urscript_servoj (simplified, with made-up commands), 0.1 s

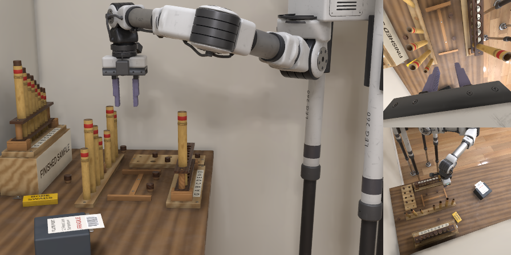R joints -38 104 84 110 74 91 36, 670 -149 1018, -1 0 -100, -94 33 1, 37. Torso joints 655. Base. Camera 898 1299 1308, -26 -93 -24, -96 27 -1
servoj([-0.6635, 1.8119, 1.4577, 1.9260, 1.2939, 1.5889, 0.6294])
rq_move(168)
set_torso([0.655])
set_base([0.000, 0.000, 0.0000])

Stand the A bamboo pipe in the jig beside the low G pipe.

servoj([-0.5544, 1.8002, 1.5030, 1.7386, 1.3279, 1.5929, 0.7134])
